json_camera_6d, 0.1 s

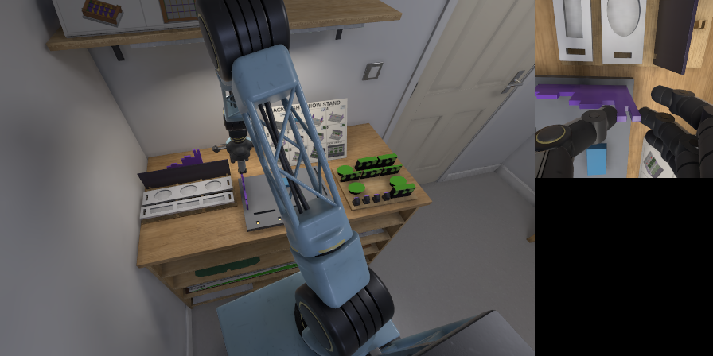R -115 -52 1056, -3 55 83, -21 -82 53, 23, tips 0 -19 175, 30 41 178, 0 27 180, -30 41 178. Base. Camera 1780, 0 -64 -77
{"arm": {"position": [-0.115, -0.052, 1.056], "rotation": [-0.978, 0.155, -0.143, -0.208, -0.820, 0.533], "gripper": 0.023, "thumb": [0.000, -0.019, 0.175], "index": [0.030, 0.041, 0.178], "middle": [0.000, 0.027, 0.180], "ring": [-0.030, 0.041, 0.178]}, "base": [0.000, 0.000, 0.000]}

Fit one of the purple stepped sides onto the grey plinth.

{"arm": {"position": [-0.115, -0.052, 1.056], "rotation": [-0.978, 0.155, -0.143, -0.208, -0.819, 0.535], "gripper": 0.044, "thumb": [0.000, -0.038, 0.173], "index": [0.030, 0.041, 0.179], "middle": [0.000, 0.032, 0.180], "ring": [-0.030, 0.041, 0.178]}, "base": [0.000, 0.000, 0.000]}
